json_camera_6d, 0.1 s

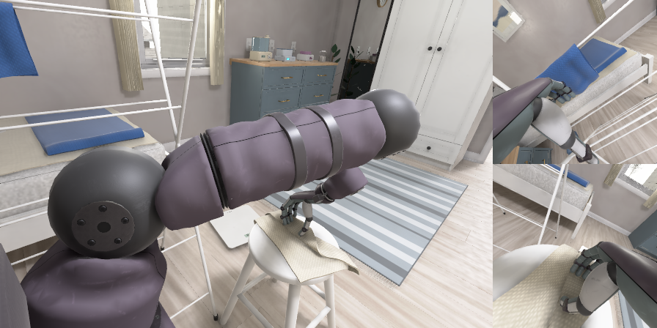R 155 206 839, -23 92 32, -61 -39 69, 50, tips 15 9 140, 21 74 140, 4 74 140, -13 75 136, -28 78 121. L -514 -242 456, -7 90 44, 66 37 -65, 114, tips 15 24 137, 21 -109 141, 4 -109 140, -13 -110 136, -28 -111 118. Camera 1024, 6 -90 -44
{"right": {"position": [0.155, 0.206, 0.839], "rotation": [-0.761, 0.032, -0.648, -0.606, -0.392, 0.692], "gripper": 0.050, "thumb": [0.015, 0.009, 0.140], "index": [0.021, 0.074, 0.140], "middle": [0.004, 0.074, 0.140], "ring": [-0.013, 0.075, 0.136], "little": [-0.028, 0.078, 0.121]}, "left": {"position": [-0.514, -0.242, 0.456], "rotation": [0.745, -0.249, 0.619, 0.664, 0.367, -0.651], "gripper": 0.114, "thumb": [0.015, 0.024, 0.137], "index": [0.021, -0.109, 0.141], "middle": [0.004, -0.109, 0.140], "ring": [-0.013, -0.110, 0.136], "little": [-0.028, -0.111, 0.118]}}

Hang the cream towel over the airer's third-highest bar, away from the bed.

{"right": {"position": [0.154, 0.208, 0.839], "rotation": [-0.755, 0.030, -0.655, -0.614, -0.383, 0.691], "gripper": 0.051, "thumb": [0.015, 0.010, 0.140], "index": [0.021, 0.074, 0.140], "middle": [0.003, 0.077, 0.141], "ring": [-0.013, 0.075, 0.136], "little": [-0.028, 0.077, 0.121]}, "left": {"position": [-0.514, -0.242, 0.456], "rotation": [0.745, -0.250, 0.619, 0.664, 0.368, -0.651], "gripper": 0.114, "thumb": [0.015, 0.024, 0.137], "index": [0.021, -0.109, 0.141], "middle": [0.004, -0.109, 0.140], "ring": [-0.013, -0.110, 0.136], "little": [-0.028, -0.111, 0.118]}}
